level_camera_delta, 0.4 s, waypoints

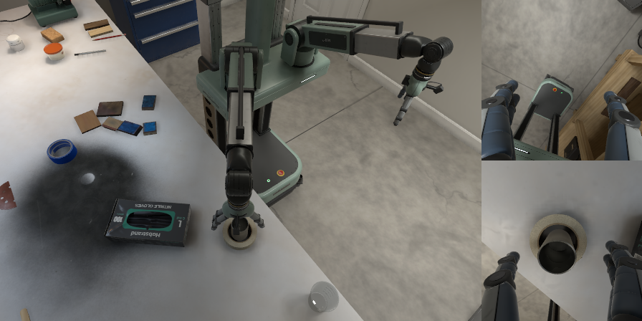R 10 880 378, 0 100 -1, -100 0 1, 126, tips 0 -75 146, 12 74 146, -12 74 147. L 604 775 792, 0 100 0, -45 0 -89, 126, tips 0 75 145, 12 -74 147, -12 -74 147. Camera 1848, 2 82 58, 100 -2 0

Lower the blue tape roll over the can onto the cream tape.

R402452547495518500500t500500500i500500500m500500500 L500500500
